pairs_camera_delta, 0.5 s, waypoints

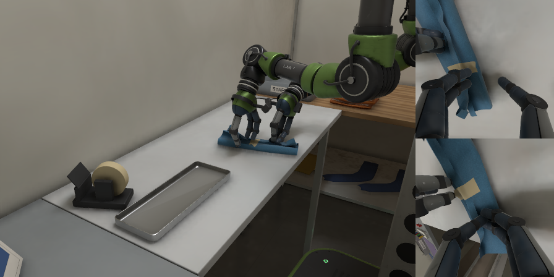R 213 2 1120, -35 93 -3, 55 24 80, 0, tips 0 -3 145, 12 2 145, -12 1 146. L 113 -2 1082, 4 90 44, -66 36 -66, 46, tips 0 32 146, 12 -31 146, -12 -31 147. Base. Camera 470, 1 -92 -39

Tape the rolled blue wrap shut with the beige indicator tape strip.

R: position x=+1 y=-1 z=+0 rotation rx=+0.0 ry=+0.0 rz=-0.1 thumb thumb_x=+0 thumb_y=+9 thumb_z=-4 index index_x=+0 index_y=-6 index_z=-3 middle middle_x=+0 middle_y=-7 middle_z=-3 | L: position x=+1 y=-9 z=-4 rotation rx=-0.1 ry=+0.0 rz=+0.0 grip=-1 thumb thumb_x=+0 thumb_y=+0 thumb_z=+0 index index_x=+0 index_y=+0 index_z=+0 middle middle_x=+0 middle_y=+0 middle_z=-1 | base forward=+0 left=+0 turn_left=+0.0
